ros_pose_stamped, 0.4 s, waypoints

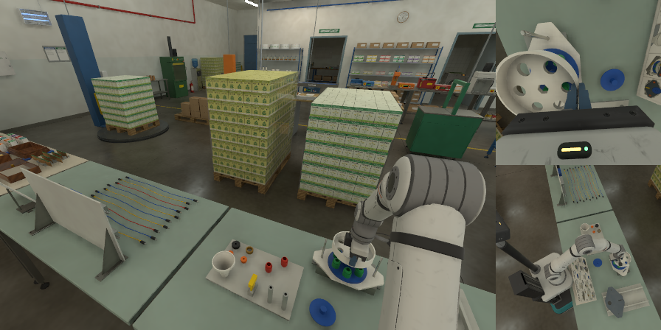R 568 -134 167, -1 0 -100, -96 30 1, 3. Base. Camera 14 164 838, 87 14 -48, 15 -99 0
pose: {position: {x: 0.5684, y: -0.1336, z: 0.1675}, orientation: {x: 0.593, y: -0.805, z: -0.001, w: 0.004}}
gripper: {position: 0.0028}
base: {forward: 0.0000, left: 0.0000, turn_left: 0.000}

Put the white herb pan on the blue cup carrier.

pose: {position: {x: 0.5684, y: -0.1336, z: 0.1392}, orientation: {x: 0.597, y: -0.802, z: 0.007, w: -0.002}}
gripper: {position: 0.0003}
base: {forward: -0.0001, left: 0.0000, turn_left: -0.001}
